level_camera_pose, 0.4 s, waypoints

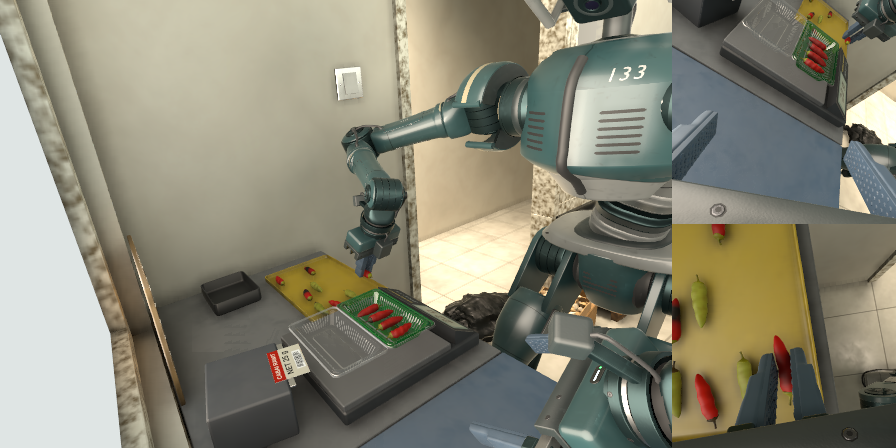R 17 383 784, -25 90 35, 81 0 58, 13. L 149 307 320, -41 52 75, 72 -32 61, 110. Base. Camera 438, -4 32 95, 99 12 0
R504596446475590535581500558013 L537577330459552575572468561110 B500500500

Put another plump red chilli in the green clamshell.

R507588433462590520547500588009 B501500500
